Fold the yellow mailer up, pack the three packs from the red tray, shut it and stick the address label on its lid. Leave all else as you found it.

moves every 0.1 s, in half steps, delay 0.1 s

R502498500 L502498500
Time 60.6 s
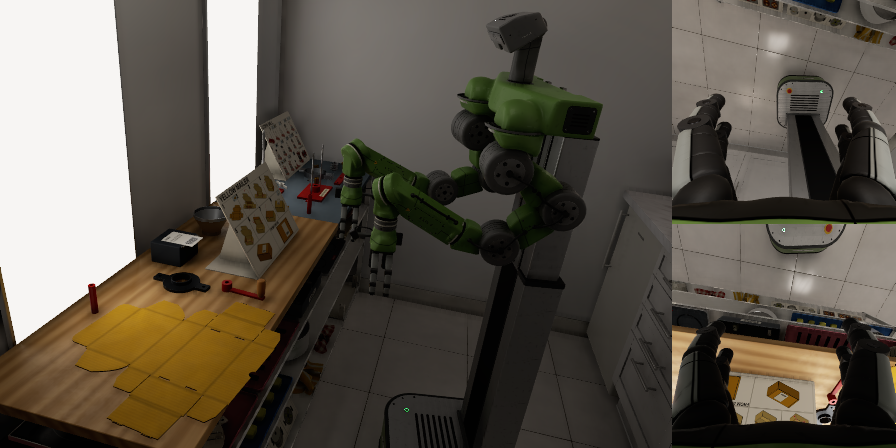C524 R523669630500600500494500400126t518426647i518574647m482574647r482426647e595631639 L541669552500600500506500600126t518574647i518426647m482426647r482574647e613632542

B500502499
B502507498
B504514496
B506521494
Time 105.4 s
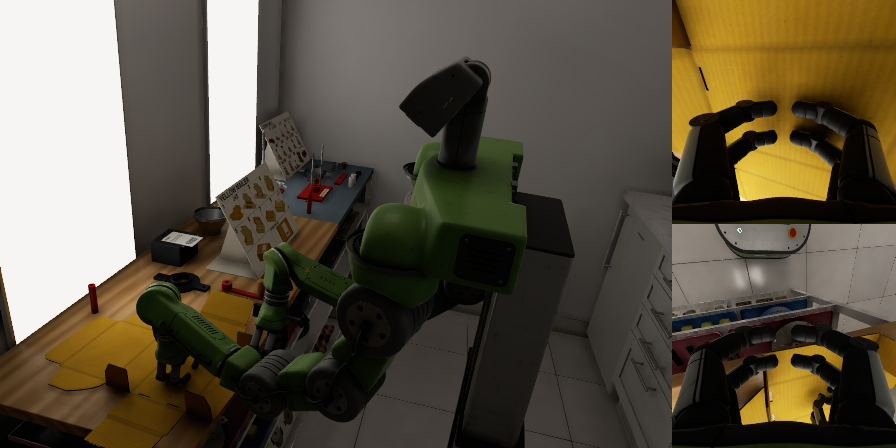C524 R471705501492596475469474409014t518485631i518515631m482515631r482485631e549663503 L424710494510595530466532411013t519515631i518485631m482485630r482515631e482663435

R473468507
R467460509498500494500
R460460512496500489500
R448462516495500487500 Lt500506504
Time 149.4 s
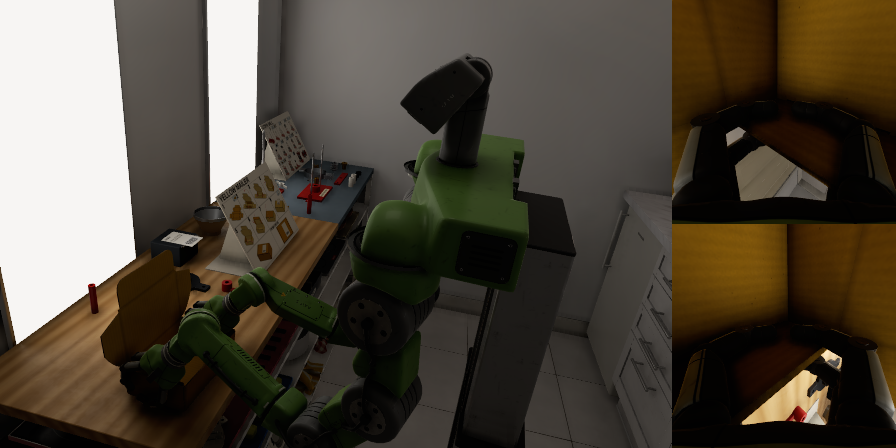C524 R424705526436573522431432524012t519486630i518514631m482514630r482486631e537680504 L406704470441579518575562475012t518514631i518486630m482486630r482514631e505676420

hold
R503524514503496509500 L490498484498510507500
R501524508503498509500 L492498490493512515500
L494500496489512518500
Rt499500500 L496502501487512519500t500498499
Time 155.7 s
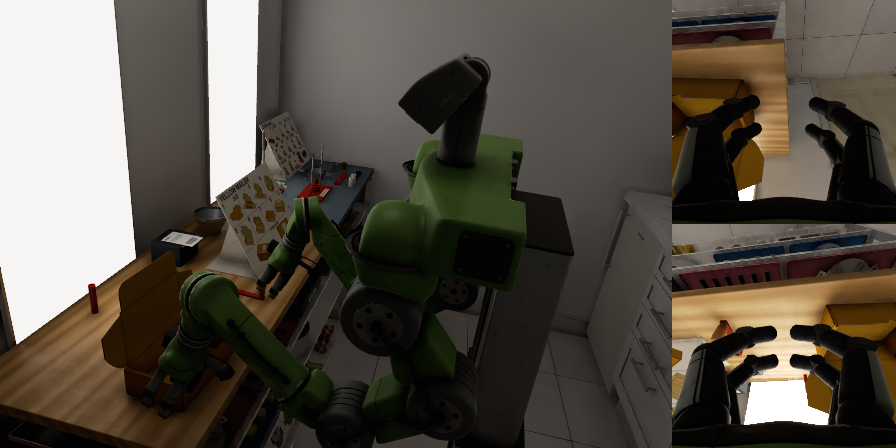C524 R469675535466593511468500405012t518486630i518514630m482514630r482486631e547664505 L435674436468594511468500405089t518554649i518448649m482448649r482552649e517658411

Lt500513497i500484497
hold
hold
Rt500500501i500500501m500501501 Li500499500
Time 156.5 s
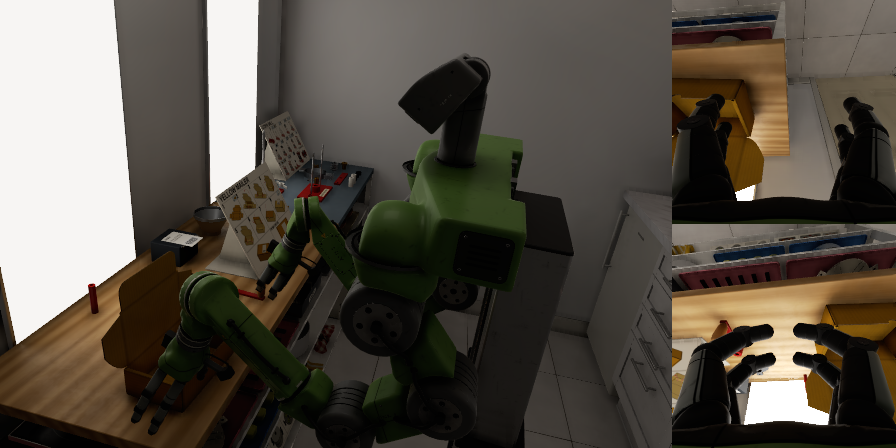C524 R469675535466593511468500405028t518478638i518522638m482522638r482478638e547664505 L435674436468594511468500405126t518574646i518426646m482426646r482573646e517658411

Rt500464502i500533502m500534502
Rt500481497i500522497m500522497r500478497
hold
hold
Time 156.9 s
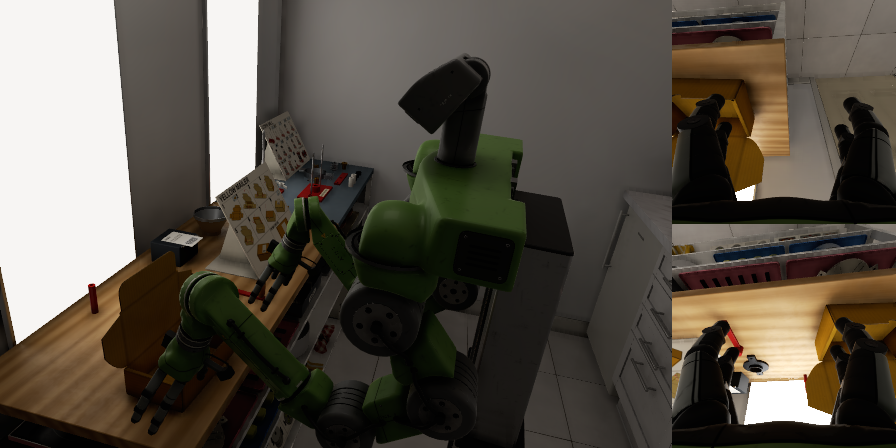C524 R469675535466593511468500405123t518429648i518568648m482569648r482431648e547664505 L435674436468594511468500405126t518574646i518426646m482426646r482573646e517658411

hold
B501497499
B502493498
B504487496
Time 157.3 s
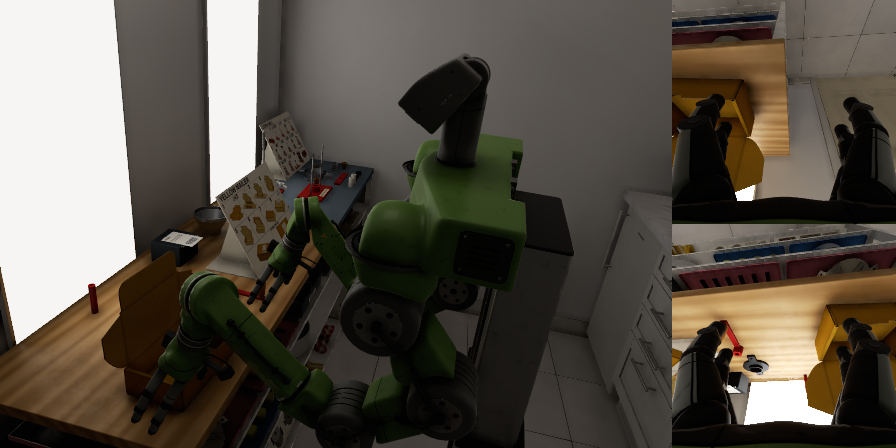C524 R469675536466593511468500405126t518426647i518574647m482574647r482426646e547664506 L435674436468594511467500405126t518574646i518426646m482426646r482573646e516658411

B506481494
B508475493
B509470492
B510465490
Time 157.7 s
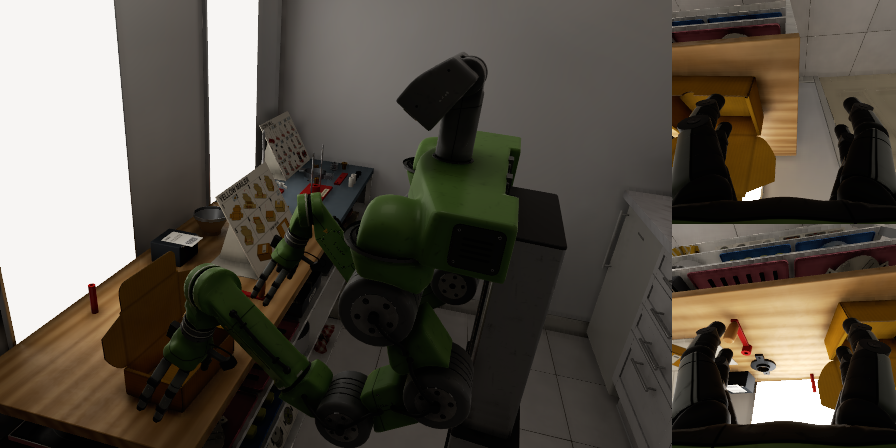C524 R471675546466593512466500406126t518426647i518574647m482574647r482426646e549664517 L435674447468594512466500406126t518574646i518426646m482426646r482573646e516658423

B512460488
B513455486
B514450485
B515446484
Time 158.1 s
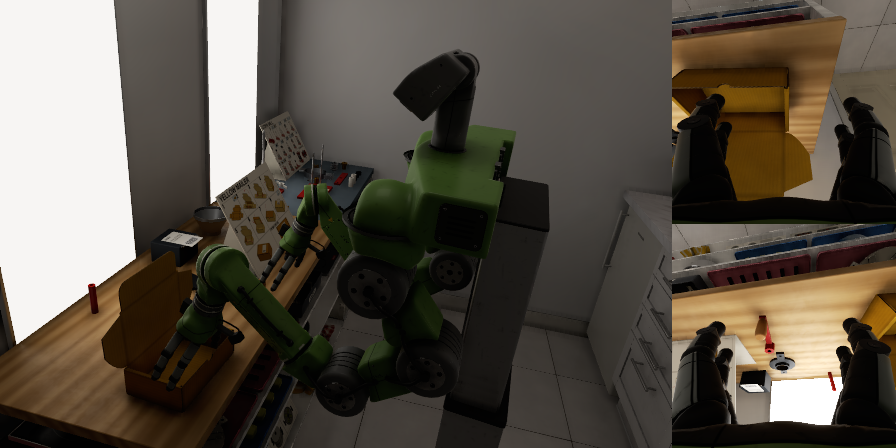C524 R475675563466593513463500407126t518426647i518574647m482574647r482426646e551664530 L435674466468594513463500407126t518574646i518426646m482426646r482573646e516658437

B517443484
B518439482
B519436481
B519433480
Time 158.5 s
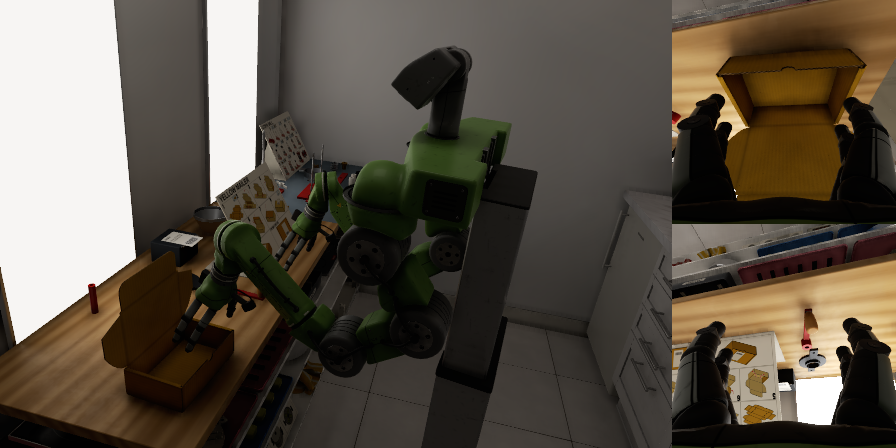C524 R482675592467593515459500409126t518426647i518574647m482574647r482426646e556664555 L438674496469594514459500409126t518574646i518426646m482426646r482573646e517658463

B520431480
B520429479
B521428479
B521427479
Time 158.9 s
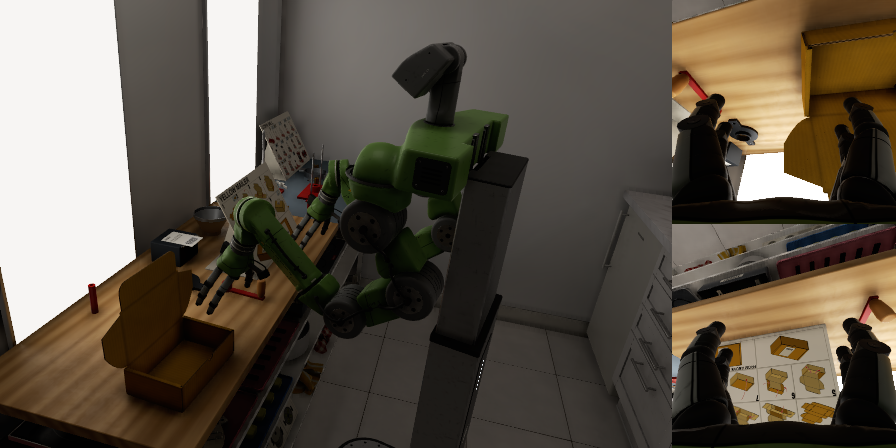C524 R493675630468593517453500412126t518426647i518574647m482574647r482426646e567664592 L443674537470594516453500412126t518574646i518426646m482426646r482573646e520658503

B521426479
B521426478
B521425478
B521426478
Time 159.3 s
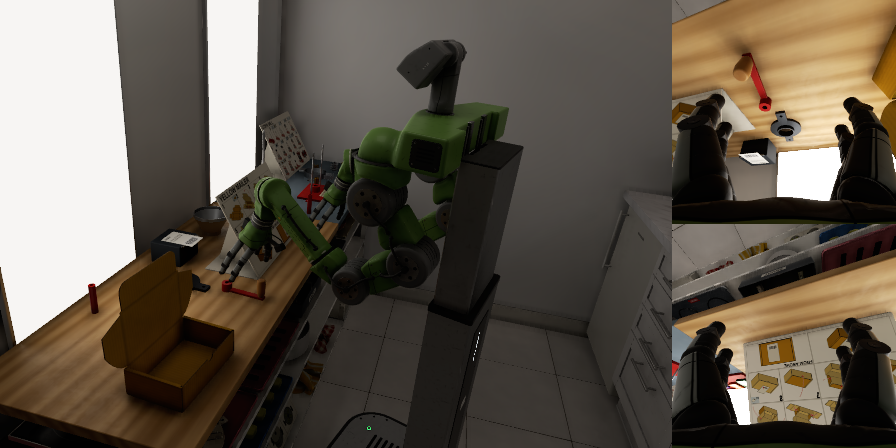C524 R505675661469593518448500414126t518426647i518574647m482574647r482426646e575664615 L450674571471594518448500415126t518574646i518426646m482426646r482573646e524658529

B521428479
B521430479
B520432480
R501498497 B519434481
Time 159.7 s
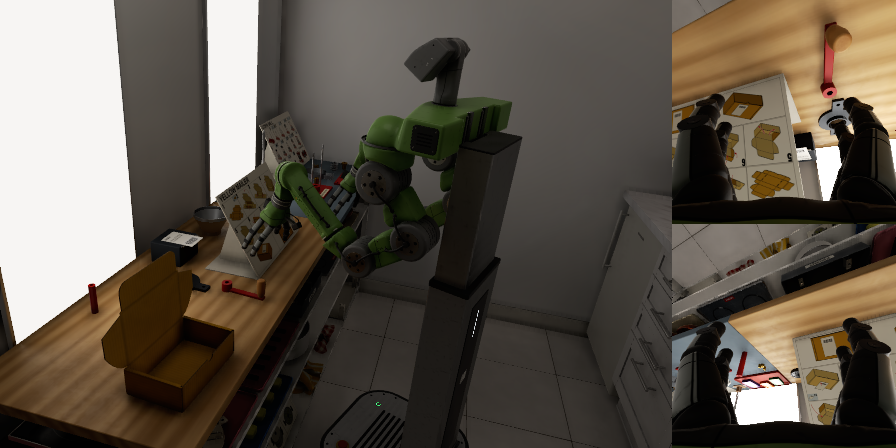C524 R522675699470593520443500418126t518426647i518574647m482574647r482426646e590664652 L460674613472594520442500418126t518574646i518426646m482426646r482573646e533658570

B518437482
B517440483
B516444483
B515448484
